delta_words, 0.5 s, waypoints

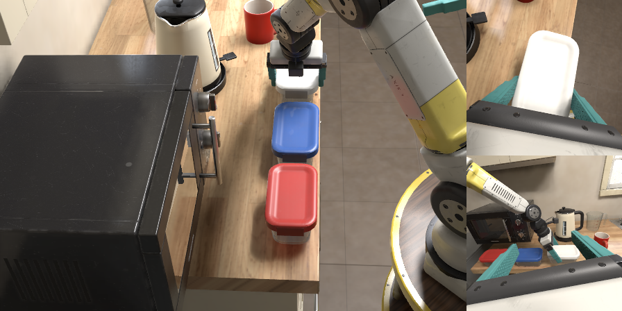R 329 705 1224, -97 23 1, -2 -13 99, 110. L 82 955 1286, 4 90 44, 99 0 -10, 97. Camera 1016, -5 68 73, 100 7 0

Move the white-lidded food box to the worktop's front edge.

R right 0 L left 1 down 11 tipaway 0 open 13
